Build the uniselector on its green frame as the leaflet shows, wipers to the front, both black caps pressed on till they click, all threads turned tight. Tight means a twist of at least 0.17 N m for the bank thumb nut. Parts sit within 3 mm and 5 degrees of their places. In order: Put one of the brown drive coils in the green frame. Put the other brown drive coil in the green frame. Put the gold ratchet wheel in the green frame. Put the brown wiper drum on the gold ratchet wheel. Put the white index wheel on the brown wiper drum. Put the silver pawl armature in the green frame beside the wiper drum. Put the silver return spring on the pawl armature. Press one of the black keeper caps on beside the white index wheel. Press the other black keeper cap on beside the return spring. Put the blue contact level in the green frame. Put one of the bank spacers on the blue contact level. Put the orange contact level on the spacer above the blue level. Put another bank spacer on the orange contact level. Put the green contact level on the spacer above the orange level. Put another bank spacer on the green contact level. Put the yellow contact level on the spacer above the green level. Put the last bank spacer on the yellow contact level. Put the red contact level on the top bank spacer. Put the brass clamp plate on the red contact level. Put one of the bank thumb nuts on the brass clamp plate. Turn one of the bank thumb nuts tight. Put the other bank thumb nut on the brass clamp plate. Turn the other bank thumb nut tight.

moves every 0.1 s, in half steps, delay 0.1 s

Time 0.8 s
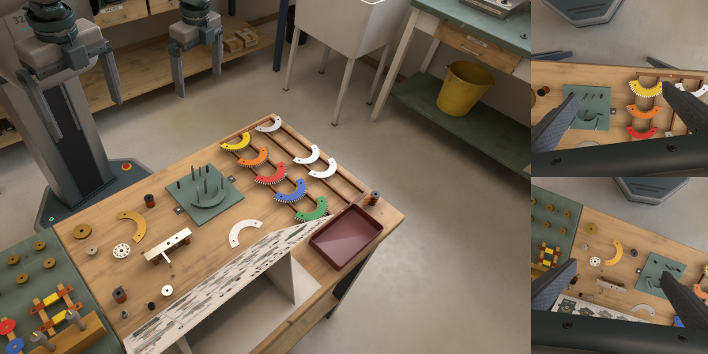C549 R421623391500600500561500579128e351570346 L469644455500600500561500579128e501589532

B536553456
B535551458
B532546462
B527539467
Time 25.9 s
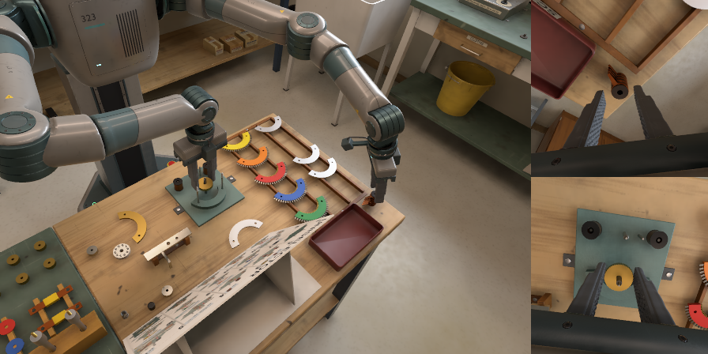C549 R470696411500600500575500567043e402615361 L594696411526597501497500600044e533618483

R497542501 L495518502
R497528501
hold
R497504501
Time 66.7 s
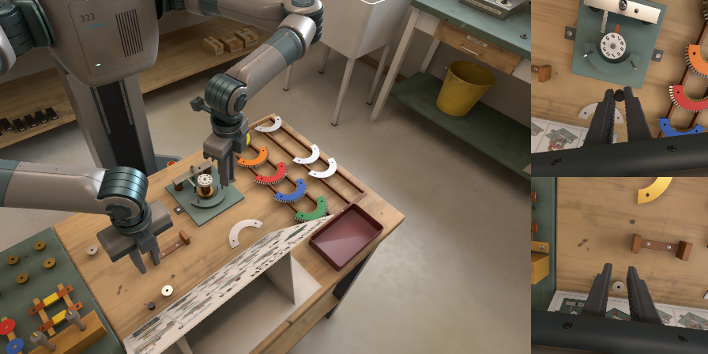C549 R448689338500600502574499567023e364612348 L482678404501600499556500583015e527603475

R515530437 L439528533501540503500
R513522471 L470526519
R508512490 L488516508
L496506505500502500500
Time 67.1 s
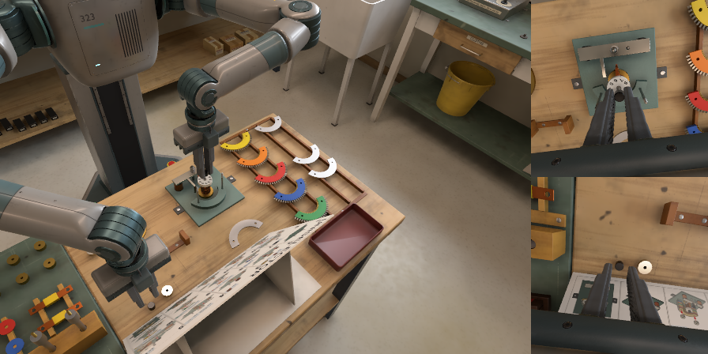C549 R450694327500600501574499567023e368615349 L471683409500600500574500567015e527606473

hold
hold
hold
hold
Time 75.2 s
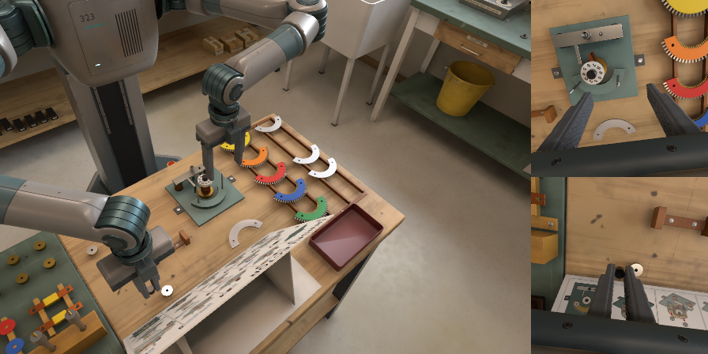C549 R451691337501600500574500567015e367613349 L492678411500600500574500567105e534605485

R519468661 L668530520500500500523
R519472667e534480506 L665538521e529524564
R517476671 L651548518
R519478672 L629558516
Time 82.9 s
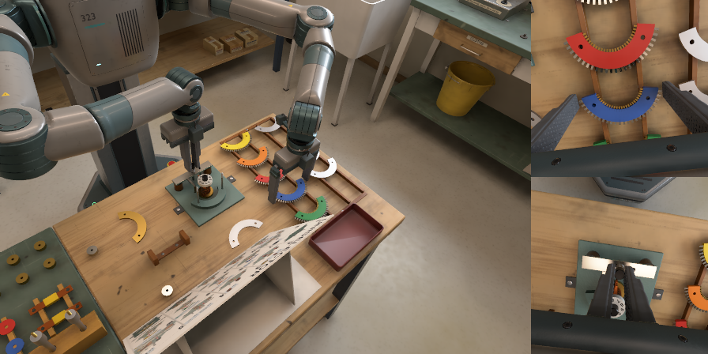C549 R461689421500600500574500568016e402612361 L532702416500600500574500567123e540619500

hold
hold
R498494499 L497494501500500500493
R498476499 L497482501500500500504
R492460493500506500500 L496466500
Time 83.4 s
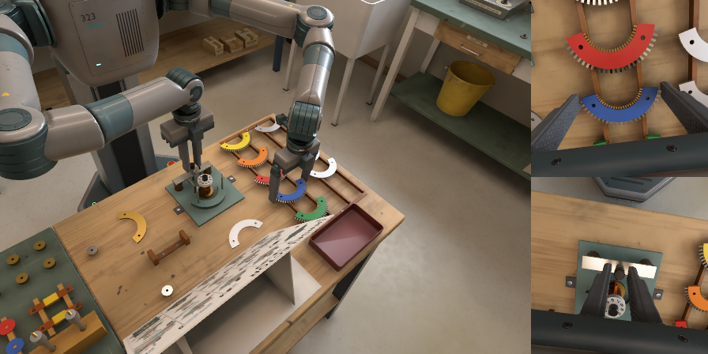C549 R461688421500600500574500568024e402611361 L532702417500600500574500567123e540619500

R471454470500522500500 L487446500
R446464444500546500500 L471434498499500497500
R422478413500580500500 L435430491
R405494394500608500540 L400432482497500497500
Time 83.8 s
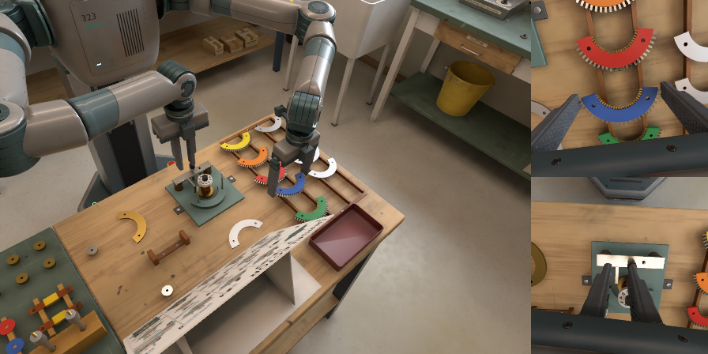C549 R455682413500600500587500549024e392607356 L528692416501600499574500567123e540614500

R400504386500626500540e355500454 L374438478497500497500
R400512386500632500540 L361442478495500496500
R403518389500634500540 L355448478495500496500
R404526391500630500540 L352452479495500496500e463468427
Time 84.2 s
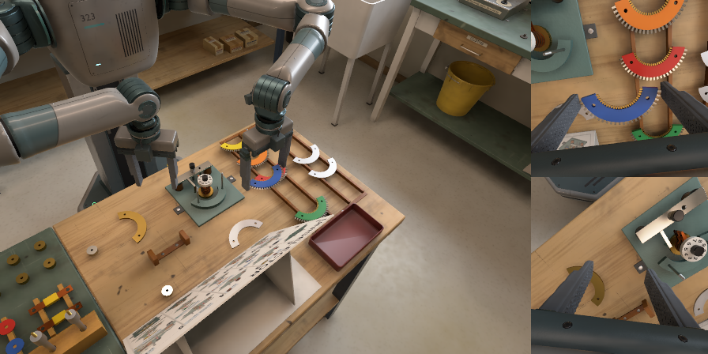C549 R438684394500600500597500478105e366608349 L506683412503600497574500568123e537608492

R413538401500614500523 L352460479495500496500e457472420
R428548420499592502500 L356468478e455474421
R453550448499560502500 L375488481496502499500
R476542474497532501500 L399508486
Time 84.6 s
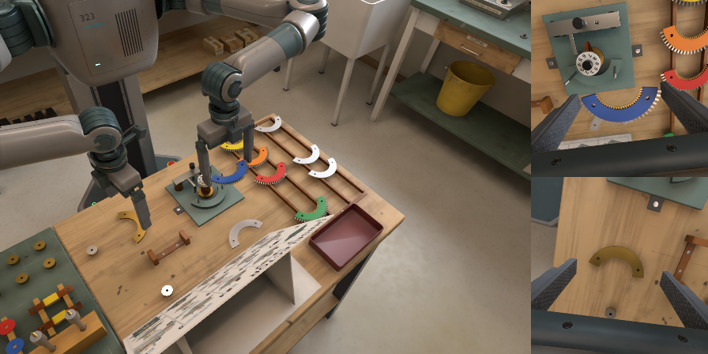C549 R425691379500600501569500428128e348613347 L482677408506600495574499568123e530603479

R493524491 L436522493
R498510499 L467526498
L487518501
R499498504500500500500 L497508503498500499500
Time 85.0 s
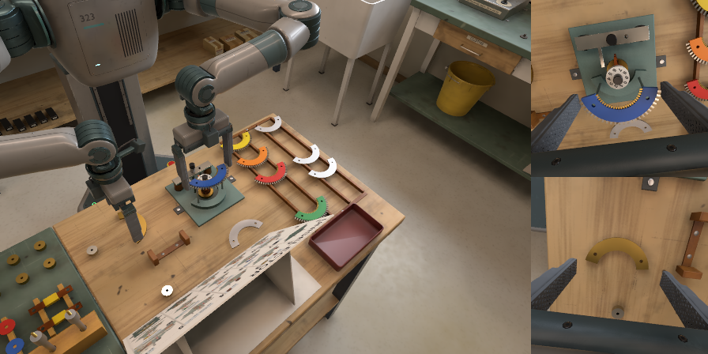C549 R425694377500600500565500424128e346615347 L474681406506600494574500567123e526606473

hold
hold
R501498503
hold
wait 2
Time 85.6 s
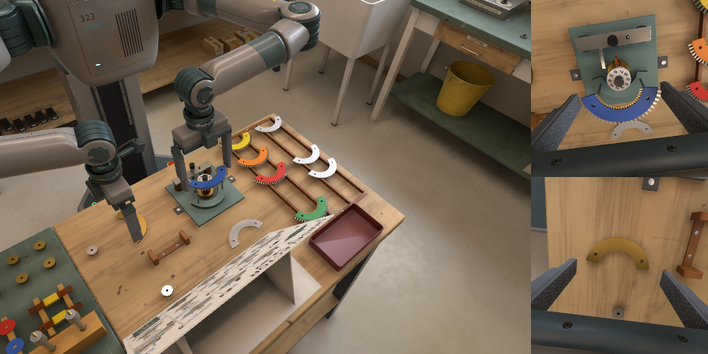C549 R425694378500600500565500424128e346615347 L474682406506600493574500567123e526606473

R502498505 L503498503
hold
hold
hold
hold
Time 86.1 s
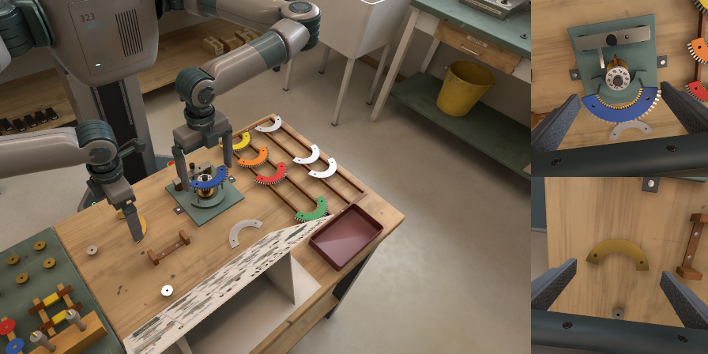C549 R425694378500600500565500424128e347615347 L474682406506600493574500567123e527606473

L499500504
L499502504
L500506504
L501510503
L501512503
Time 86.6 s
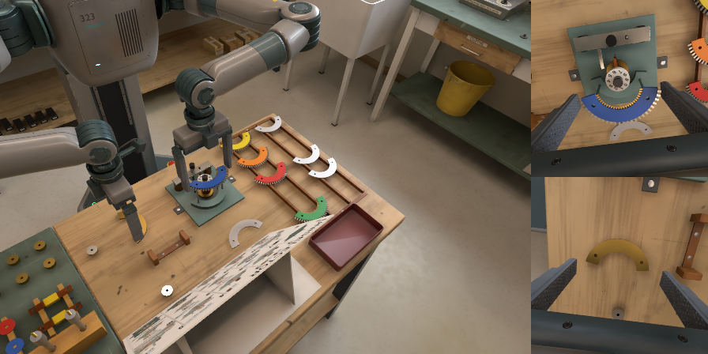C549 R425694378500600500565500424128e347615347 L474683407506600493574500567123e527606473

L499512502
L499512504
L499512504
L499510504
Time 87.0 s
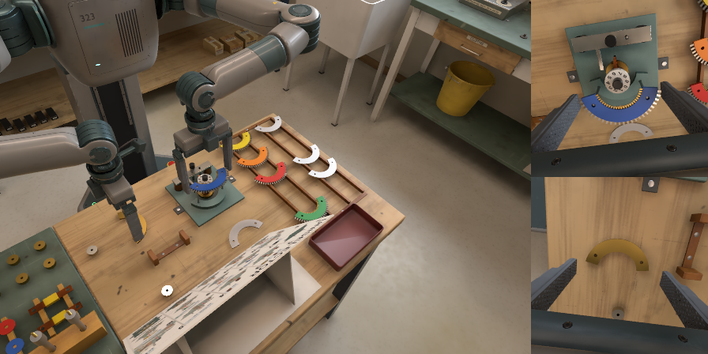C549 R425694378500600500565500424128e347615347 L474685407506600493574500567123e527608473

hold
L499502502
hold
hold
L501500503
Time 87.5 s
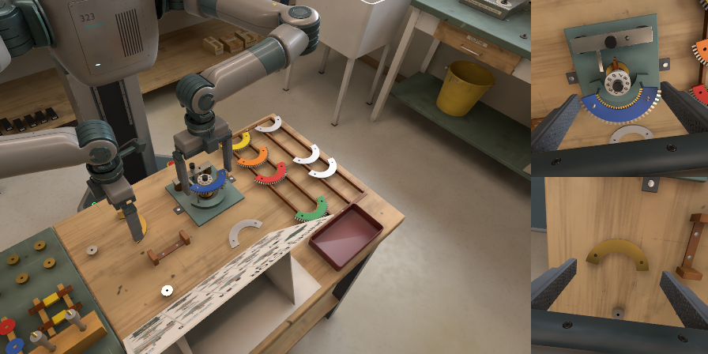C549 R425694378500600500565500424128e347615347 L474686407506600493574500567123e527609473

L500508504
L500520504
L499538504503500503500
L499552502506500507500
L499558502510500508500
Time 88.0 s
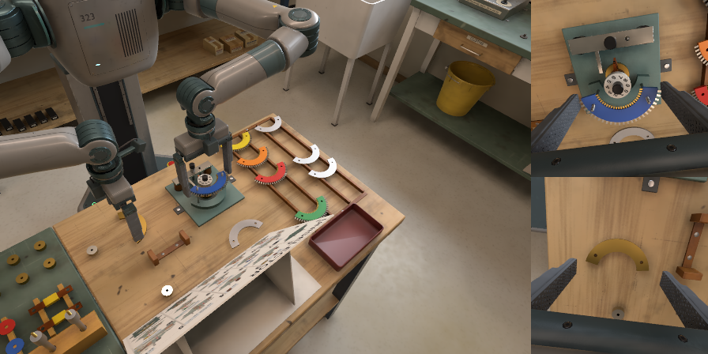C549 R425694378500600500565500424128e347615347 L474690407505600494574500567123e527612473

L501554503510500508500
L501542503506500507500
L501528503
L499514502501500503500
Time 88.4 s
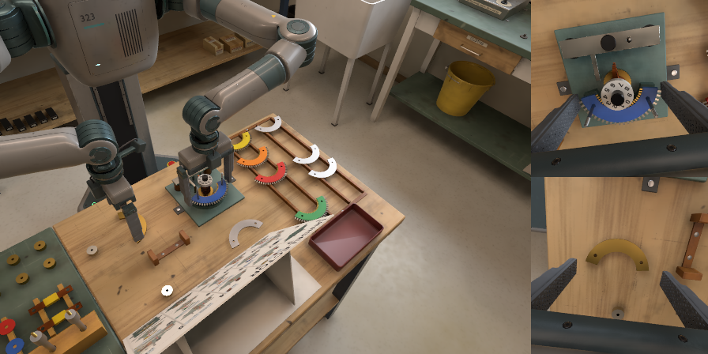C549 R425694378500600500565500424128e347615347 L474699407501600499574500567123e526618472

hold
L499500502
hold
hold
L501500503500500500510
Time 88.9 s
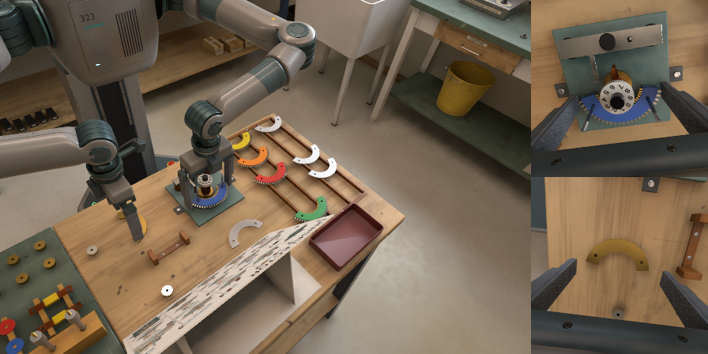C549 R425694378500600500565500424128e347615347 L474700407500600500574500567123e526619472

hold
hold
hold
L499490502
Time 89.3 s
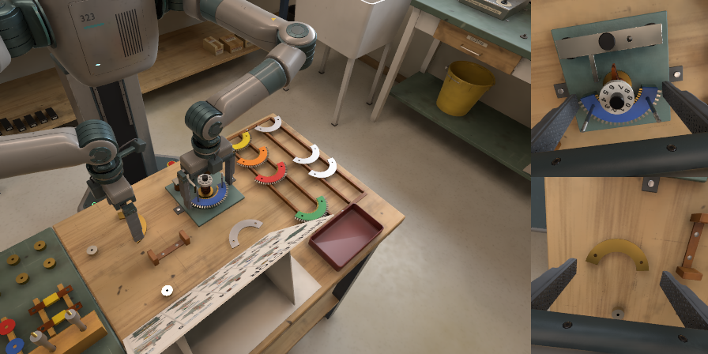C549 R425694378500600500565500424128e347615347 L474701407500600500574500567128e526619472

L499474502
L501446503
L502410505
L512380513500498500500e508424514
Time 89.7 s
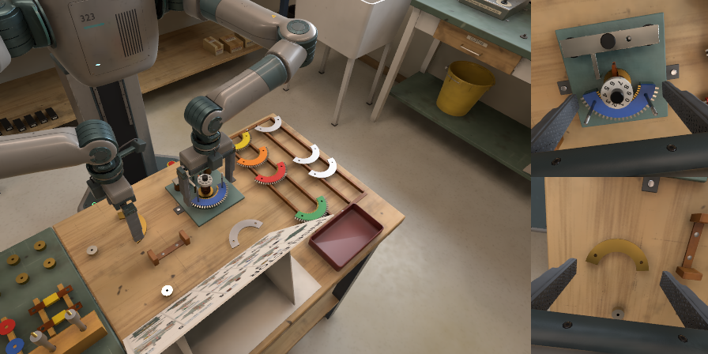C549 R425694378500600500565500424128e347615347 L474693407500600500574500567128e526615473

L528358521
L552362537
L581382558500498500500
L607416574500496500500
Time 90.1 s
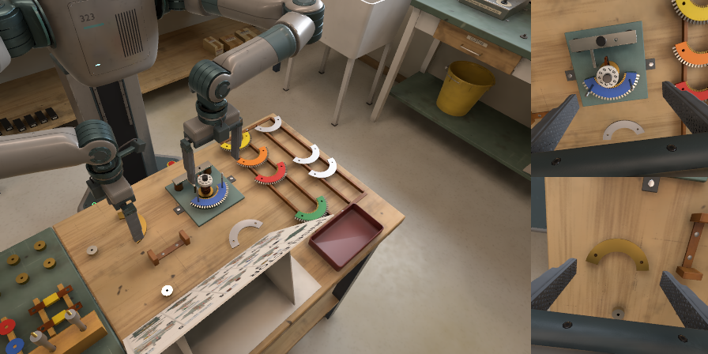C549 R425694378500600500565500424128e347615347 L482671411500600500574500568128e531601481

L624448585
L633476590502496501500e554496629
L637498592e548508629
L636514594502496501500e541518629
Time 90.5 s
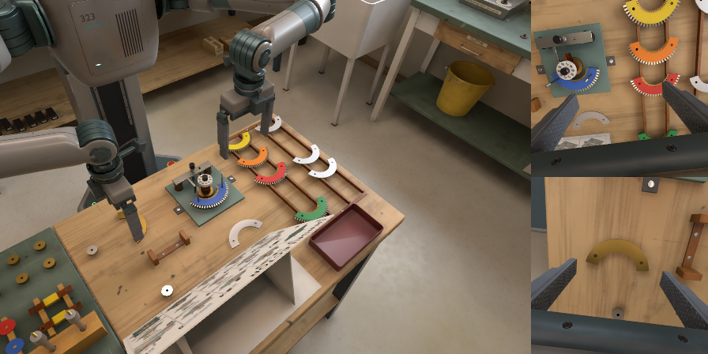C549 R425694378500600500565500424128e347615347 L503665426500600500572500569128e540599502

L636524594e534526626
L635534591501496498500e527534621
L631544590501496498500e519534614
L624560585e513536603
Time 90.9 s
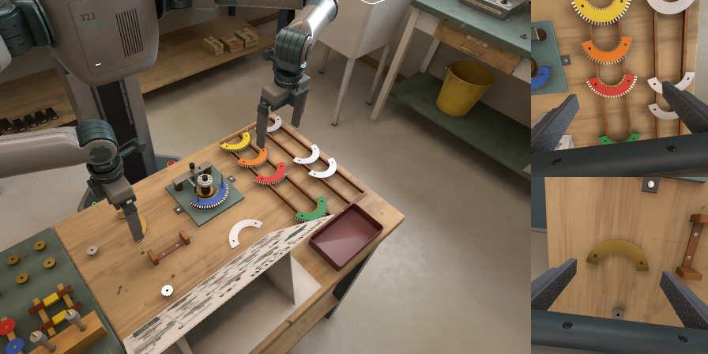C549 R425694378500600500565500424128e347615347 L526670441500600500571500571128e545604524

L617576580501496498500
L597590566
L570598547
L541590528
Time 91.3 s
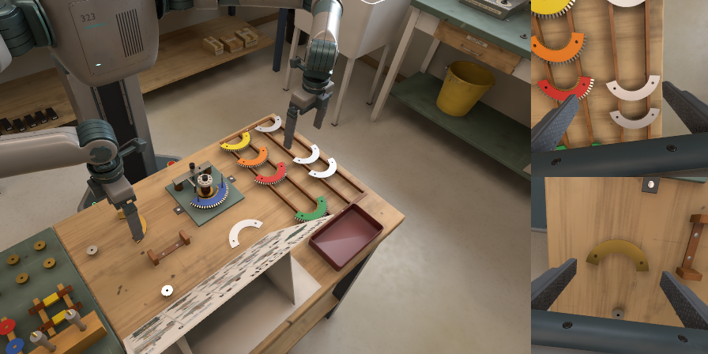C549 R425694378500600500565500424128e347615347 L543685452500600500570500572128e546611537

L520570514
L507542505
L499520502
hold
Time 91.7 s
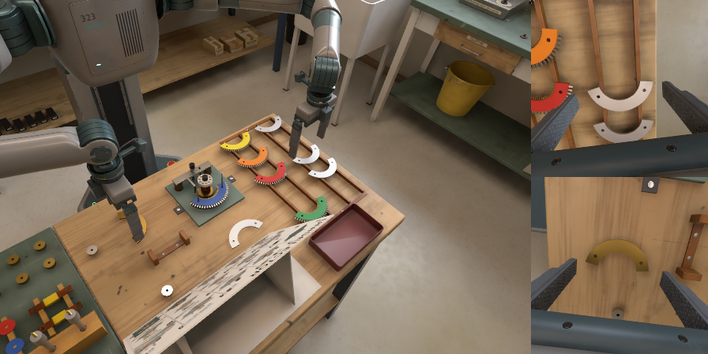C549 R425694378500600500565500424128e347615347 L546694454500600500570500572128e546615539

hold
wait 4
L496496499
hold
hold
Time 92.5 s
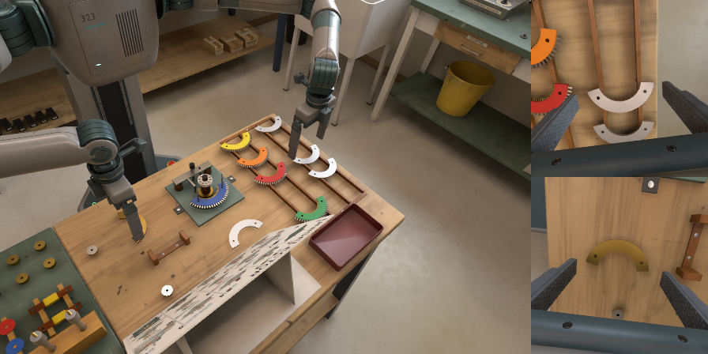C549 R425694378500600500565500424128e347615347 L546694454500600500569500572128e546615538

L497498501
hold
hold
L500516504
L500532504500498500500
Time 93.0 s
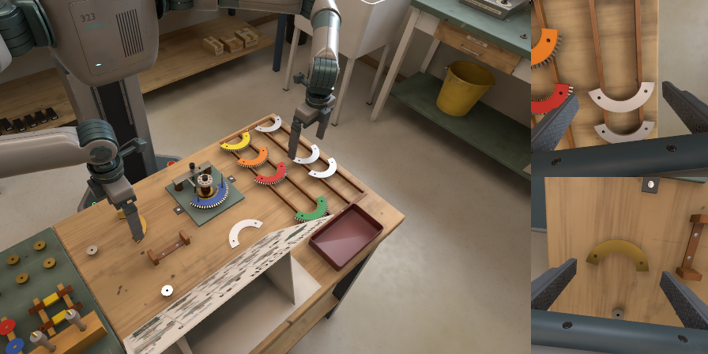C549 R425694378500600500565500424128e347615347 L545695454500600500570500572128e546616538

L502542505
L501538503
L499526502
hold
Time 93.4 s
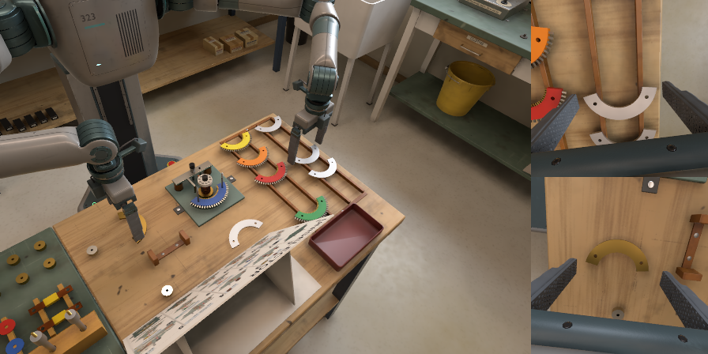C549 R425694378500600500565500424128e347615347 L546701455500600500569500572128e546619538

L497502501
hold
hold
L499498502500500500479
hold
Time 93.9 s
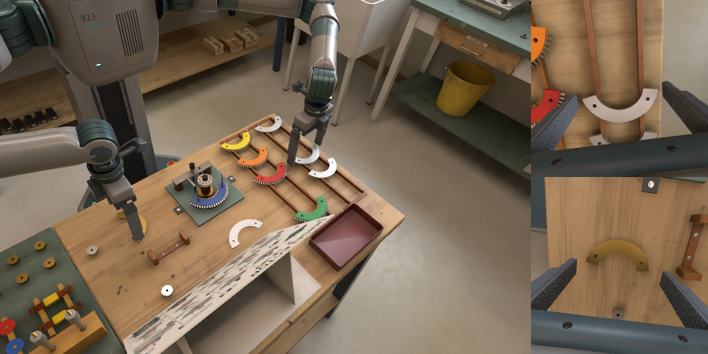C549 R425694378500600500565500424128e347615347 L546702455500600500569500572127e546619538

hold
hold
L497488501500500500493
L497474501500500500504
L489448494
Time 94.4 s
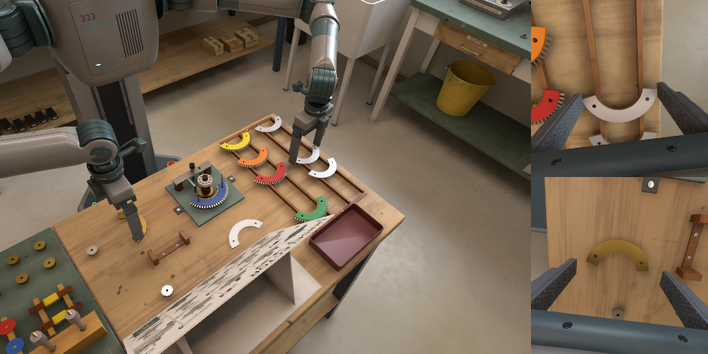C549 R425694378500600500565500424128e347615347 L546701455500600500569500572113e546619538

L472424483498500499500e502464484
L441412463498502499500
L407418442499502497500
L379434425499504497500
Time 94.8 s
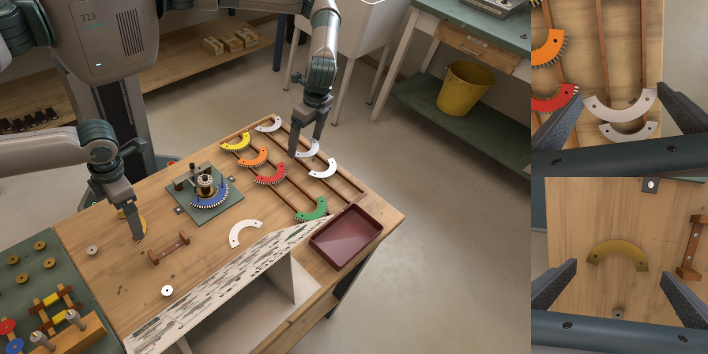C549 R425694378500600500565500424128e347615347 L541690451501600499569500572113e546613534

L363448415497504497500e491472392
L358458411496504499500
L356462410494504498500
L356466410494506498500
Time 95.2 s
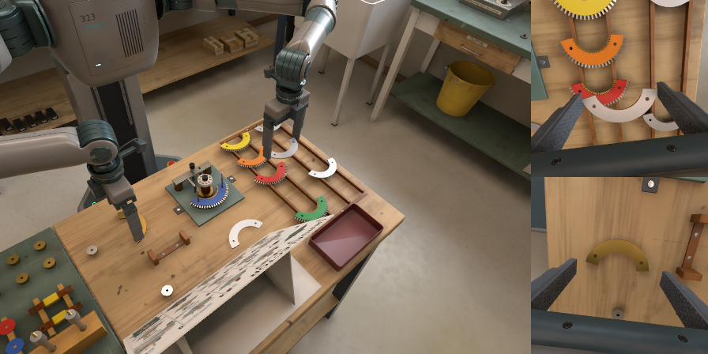C549 R425695378500600500565500424128e347615347 L519681436503600498571500571113e544608515

L356470410495506496500
L355476409e450482355
L355482409497504497500e441482356
L363494415496504499500
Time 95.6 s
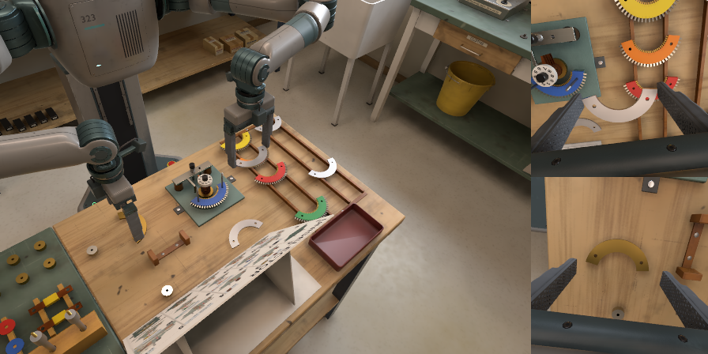C549 R425694378500600500565500424128e347615347 L495677421505600496573499569113e537605491

L378508427494504498500
L408520444
L442528466
L472526483
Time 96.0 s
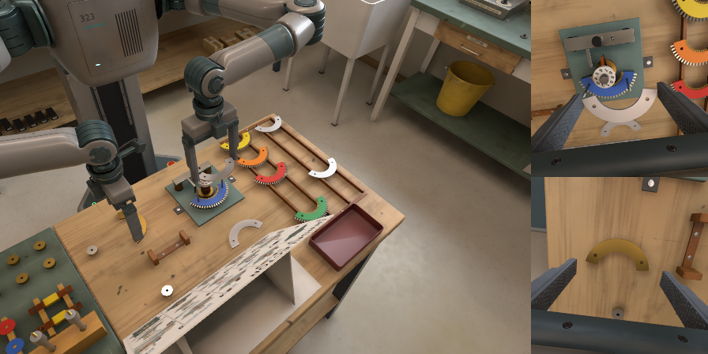C549 R425695378500600500565500424128e347615347 L476678408506600494574499567113e527606475

L491516496
hold
hold
hold
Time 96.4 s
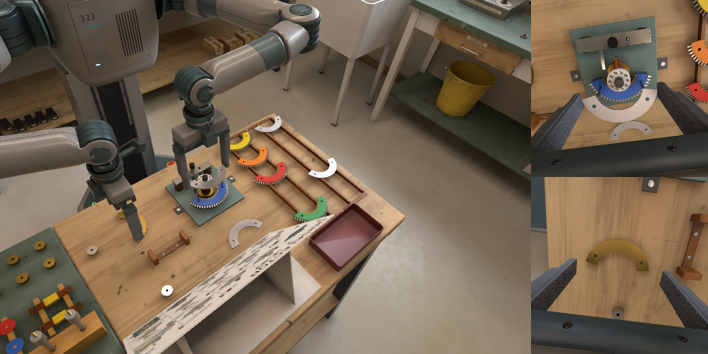C549 R425694378500600500565500424128e347615347 L473681407506600493574500567113e527607473

hold
hold
L500500504
hold
hold
L501498503
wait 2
L501500503
